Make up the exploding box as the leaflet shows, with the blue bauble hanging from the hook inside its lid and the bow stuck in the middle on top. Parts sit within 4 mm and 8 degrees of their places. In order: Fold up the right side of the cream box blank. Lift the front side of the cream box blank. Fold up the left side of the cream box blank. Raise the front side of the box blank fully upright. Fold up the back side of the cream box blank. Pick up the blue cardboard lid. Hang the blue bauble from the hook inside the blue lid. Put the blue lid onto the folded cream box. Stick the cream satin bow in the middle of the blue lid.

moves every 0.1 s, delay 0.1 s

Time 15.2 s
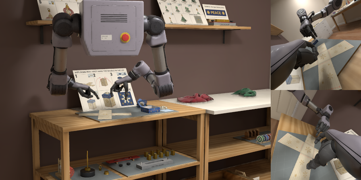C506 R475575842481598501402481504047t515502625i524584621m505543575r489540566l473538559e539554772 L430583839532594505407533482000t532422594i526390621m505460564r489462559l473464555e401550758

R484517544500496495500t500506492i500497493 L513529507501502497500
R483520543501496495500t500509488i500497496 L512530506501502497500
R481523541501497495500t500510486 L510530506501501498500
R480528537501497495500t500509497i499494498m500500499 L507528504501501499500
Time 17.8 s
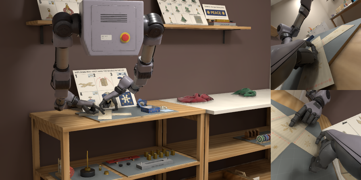C506 R458604872495600500400495493029t516516608i524577610m505543575r489540566l473538559e512534808 L436608843539592506409540486000t533419591i527386620m505460564r489462559l473464555e403544769

R497501499t499501501 Lt500508509i499508503
R494501498 Lt500508509i499508503
R493501498 Lt500509509i499509503
R495501498501501500500
R497499498503501501500 Lt500509509i499509503
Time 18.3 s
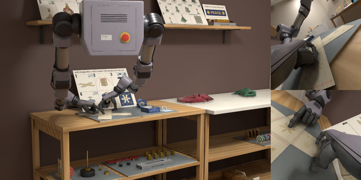C506 R456603872495600500400495493030t515515608i524577610m505543575r489540566l473538559e511533808 L437608843539592506409540486000t533420593i527388621m505460564r489462559l473464555e403544769

R498497497506500501500t500502500
R498494497508500501500 Lt499509509
R498491497509500501500 Li499509503
R498490496511500501500t501503499
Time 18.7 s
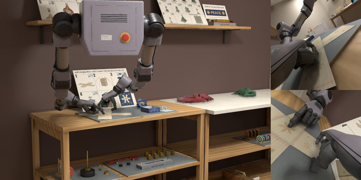C506 R455602872495600508400495494031t514514609i524577610m505543575r489540566l473538559e512539802 L437607843540592506409540487000t533421593i527389621m505460564r489462559l473464555e403544769

R498490495512500501500 Lt499509509
R498489494513500501500t502504498
R499490494511500501500 Lt499509509i499509503
R501495496506500501500t501500500
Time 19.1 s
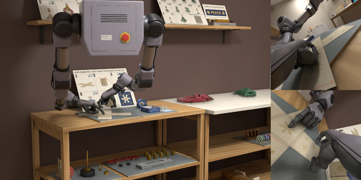C506 R455597871493597525400495493028t515517608i524577610m505543575r489540566l473538559e513546792 L437607843540592506409540486000t533421594i527389621m505460564r489462559l473464555e404544769

R500501500500500500500t500498501 Lt499510510
R500507504492500499500t499498501
R501510506487500499500
R503511506485500499500
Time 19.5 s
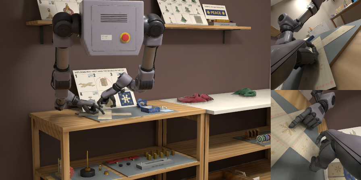C506 R455598871493596525400495493029t516516609i524577610m505543575r489540566l473538559e513546792 L437607843539592506409540486000t533421594i526390621m505460564r489462559l473464555e404544769

R505511503486499501500
R508508503487499506500
R508505502489500509500
R504503501494500509500 Lt499511510
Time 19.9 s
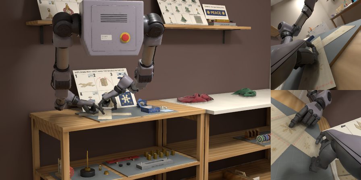C506 R457602872490599505401491493029t515516609i524577610m505543575r489540566l473538559e513537804 L437607843539592506409540486000t533421594i526390621m505460564r489462559l473464555e404544769

R499502499498500506500 Li499509503
R495502499
R492502498500500502500
R492500498500500503500
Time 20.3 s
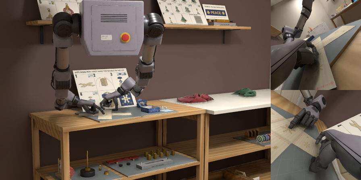C506 R457602872481598499402481494029t516516608i524577610m505543575r489540566l473538559e514534808 L437607843540592506409540486000t533422594i526390621m505460564r489462559l473464555e404544769

R495498498500500505500
R496494497500500508500
R498492497501500508500
R501492498504500507500 Lt499510510i499508503
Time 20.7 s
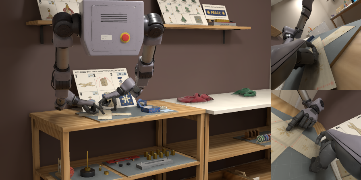C506 R454601872474597499404474494029t515516609i524577610m505543575r489540566l473538559e514534808 L437607843539592506409540486000t533422594i526390621m505460564r489462559l473464555e404544769

R501493497508499505500
R501494496509499505500
R501493496509500505500 Lt499509509
R501489495510500507500 Li499508502
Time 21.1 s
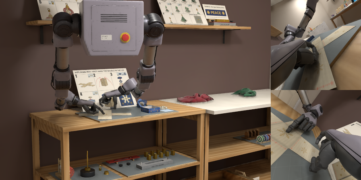C506 R454597871466594508406467490029t515516609i524577610m505543575r489540566l473538559e516540802 L437607843540592506409540486000t533422595i526390622m505460564r489462559l473464555e404544769

R501487492511499507500 Li499507502
R502487490511499504500
R501488489511499502500 Lt500509508
R500489488511500501500 Lt500508508
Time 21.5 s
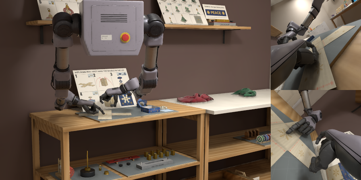C506 R455592869458588522409461484029t515516609i524577610m505543575r489540566l473538559e519547792 L437607843540592506409540486000t533422594i526390621m505460564r489462559l473464555e404544769

R500491490510500501500
R500495494
R500501501499500500500 Lt499508508
R500508509492500500500
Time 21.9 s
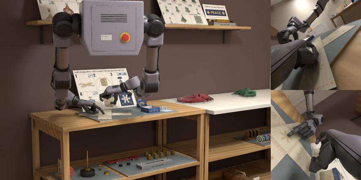C506 R455588865457584533410463478029t515516609i524577610m505543575r489540566l473538559e521551784 L437607843539592506409540486000t533422594i526390621m505460564r489462559l473464555e404544769

R499513513487500499500
R499515512486500498500 Lt499508507
R500514509488500498500
R502511506490500499500
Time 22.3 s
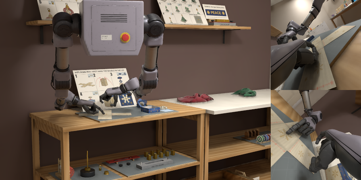C506 R454593869459589520409461484029t515516609i524577610m505543575r489540566l473538559e519546794 L437607843539592506409540486000t533422594i526390621m505460564r489462559l473464555e404544769

R506507504492500500500
R514504503492500500500 Lt500507508
R516502503493500500500
R510501502
